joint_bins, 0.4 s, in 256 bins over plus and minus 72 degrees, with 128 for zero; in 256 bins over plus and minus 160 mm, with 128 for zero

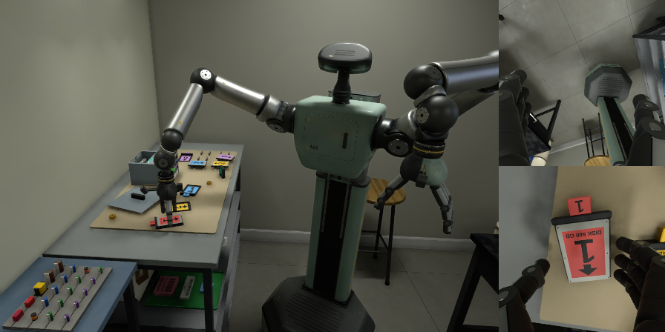R joints -47 134 9 97 -41 24 -99, 506 -474 45, 0 0 -100, -66 -75 0, 82, tips 0 -51 145, 23 49 147, 0 49 147, -23 49 147. L joints -24 142 34 100 -79 45 -139, 494 341 331, 0 0 -100, 0 -100 0, 126, tips 0 76 145, 23 -74 147, 0 -74 147, -23 -74 147. Torso joints 691. Base. Camera 1260 381 718, -77 -50 -39, -55 83 2

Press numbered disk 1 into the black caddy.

117 136 135 123 132 128 132 171 128 128 128 128 128 128 128 128 128 128 128 128 128 128 128 128 128 128 128 255 128 128 128 128 128 128 128 128 128 128 128 128 128 128 128 128
